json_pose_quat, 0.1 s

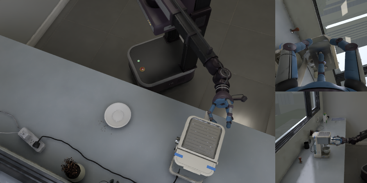R 126 940 254, 48 86 14, 57 -43 70, 55, tips 0 -35 147, 31 18 147, -31 18 147. Camera 530 1153 1262, -10 -44 -89, -93 35 -7
{"arm": {"position": [0.126, 0.940, 0.254], "rotation": [0.103, -0.396, -0.522, -0.748], "gripper": 0.055, "thumb": [0.000, -0.035, 0.147], "index": [0.031, 0.018, 0.147], "middle": [-0.031, 0.018, 0.147]}}

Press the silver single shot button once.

{"arm": {"position": [0.132, 0.944, 0.254], "gripper": 0.056, "middle": [-0.030, 0.017, 0.146]}}
